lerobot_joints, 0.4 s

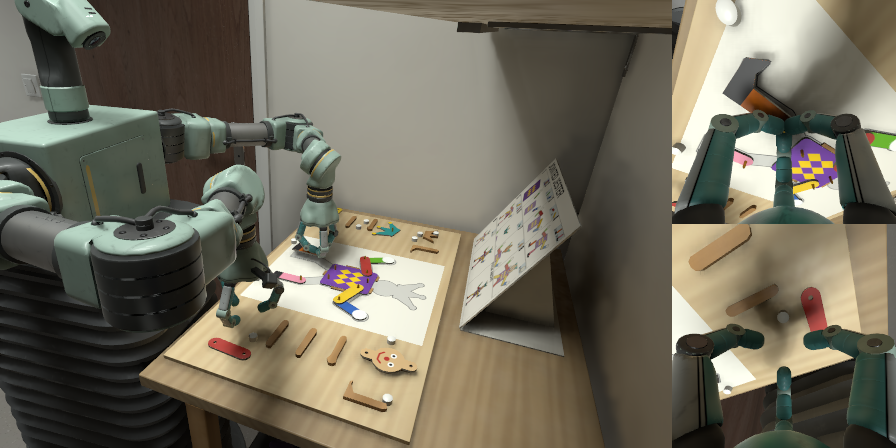R joints 95 20 -96 127 -121 101 48, 351 -41 59, 1 0 -100, -89 -45 -1, 48, tips 0 -32 133, 27 16 132, -28 16 133. L joints 81 56 -84 122 121 -111 -19, 411 261 28, 0 0 -100, 51 86 0, 0, tips 0 9 132, 7 -4 132, -7 -4 132. Torso joints 321. Base. Camera 639 -608 547, -19 88 -44, 97 23 4
{"right_j1.pos": 95.1, "right_j2.pos": 20.5, "right_j3.pos": -95.6, "right_j4.pos": 126.8, "right_j5.pos": -120.6, "right_j6.pos": 101.5, "right_j7.pos": 48.0, "right_grip.pos": 34, "right_thumb_x.pos": 0.0, "right_thumb_y.pos": -31.9, "right_thumb_z.pos": 132.7, "right_index_x.pos": 27.3, "right_index_y.pos": 15.7, "right_index_z.pos": 132.1, "right_middle_x.pos": -27.7, "right_middle_y.pos": 16.0, "right_middle_z.pos": 132.9, "left_j1.pos": 81.2, "left_j2.pos": 55.9, "left_j3.pos": -84.4, "left_j4.pos": 122.4, "left_j5.pos": 120.9, "left_j6.pos": -111.2, "left_j7.pos": -18.6, "left_grip.pos": 0, "left_thumb_x.pos": 0.0, "left_thumb_y.pos": 8.7, "left_thumb_z.pos": 131.6, "left_index_x.pos": 7.2, "left_index_y.pos": -4.0, "left_index_z.pos": 131.8, "left_middle_x.pos": -6.5, "left_middle_y.pos": -3.7, "left_middle_z.pos": 131.5, "t1.pos": 321.5, "forward.pos": 0.0, "left.pos": 0.0, "turn_left.pos": 0.0}

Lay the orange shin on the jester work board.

{"right_j1.pos": 98.9, "right_j2.pos": 28.0, "right_j3.pos": -102.8, "right_j4.pos": 133.5, "right_j5.pos": -118.7, "right_j6.pos": 93.4, "right_j7.pos": 9.6, "right_grip.pos": 34, "right_thumb_x.pos": 0.0, "right_thumb_y.pos": -31.4, "right_thumb_z.pos": 133.5, "right_index_x.pos": 27.3, "right_index_y.pos": 15.8, "right_index_z.pos": 132.0, "right_middle_x.pos": -28.0, "right_middle_y.pos": 16.2, "right_middle_z.pos": 133.0, "left_j1.pos": 80.8, "left_j2.pos": 56.0, "left_j3.pos": -84.3, "left_j4.pos": 122.4, "left_j5.pos": 120.6, "left_j6.pos": -110.9, "left_j7.pos": -18.6, "left_grip.pos": 0, "left_thumb_x.pos": 0.0, "left_thumb_y.pos": 5.7, "left_thumb_z.pos": 129.6, "left_index_x.pos": 2.1, "left_index_y.pos": -0.9, "left_index_z.pos": 127.8, "left_middle_x.pos": -2.5, "left_middle_y.pos": -1.6, "left_middle_z.pos": 128.5, "t1.pos": 321.5, "forward.pos": 0.0, "left.pos": 0.0, "turn_left.pos": 0.0}
